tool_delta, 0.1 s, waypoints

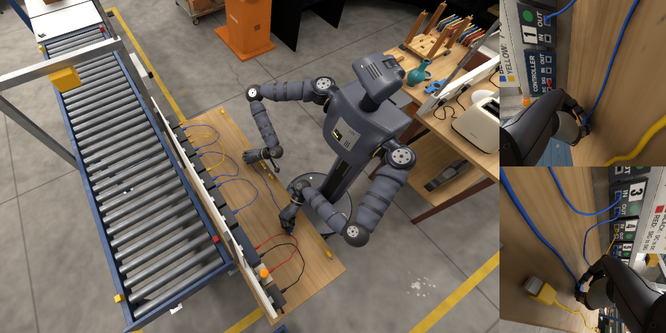R -34 1213 746, -30 74 60, -90 -1 -44, 3, tips 15 34 124, 15 60 126, 6 43 73, -10 40 65, -21 39 59. L 171 1213 338, 22 75 -63, 94 1 35, 5, tips 15 -33 125, 15 -62 127, 7 -43 74, -10 -40 66, -21 -39 60. Base. Camera 1227, -2 87 49, 100 2 0

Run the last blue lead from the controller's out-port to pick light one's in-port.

R501499502501500499497t502516494i503481493m500500497r500500498l501500497 L502501503500500500495t501486495i503518493m500500497r500500497l501499497 B500500500
